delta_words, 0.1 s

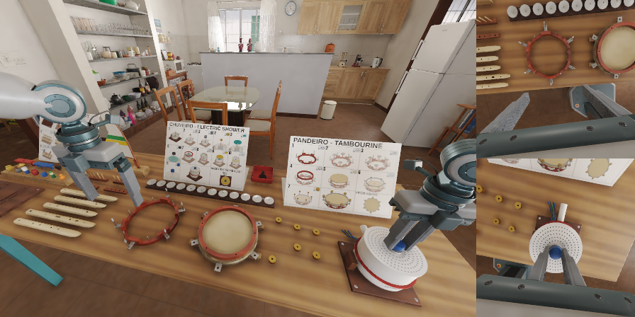R 419 433 252, 0 100 0, 99 0 -14, 29. L -338 348 332, 0 100 0, 99 0 -15, 128. Base. Camera 584, 0 55 83, 100 0 0

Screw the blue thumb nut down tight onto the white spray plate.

R away 1 cw 2 close 29 L right 0 B500500500
